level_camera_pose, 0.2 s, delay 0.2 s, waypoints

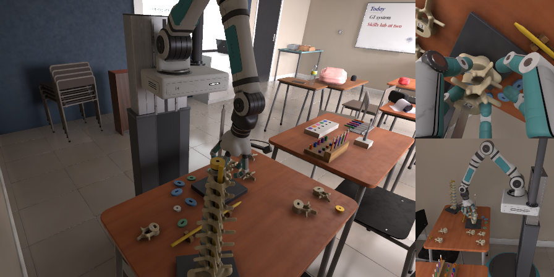R 95 453 704, -13 97 19, -92 -4 -38, 60, tips 0 -39 146, 35 -11 146, 21 30 146, -21 31 146, -36 -13 146. Base. Camera 574, 2 44 90, 100 -5 0
R524613426487597519408496462060t500500500i500500500m500500500r500500500l500500500 B500500500

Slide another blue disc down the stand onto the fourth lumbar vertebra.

R525613425487597519408496462072t500497500i506499501m504505501r495503500l495500501 B499500500
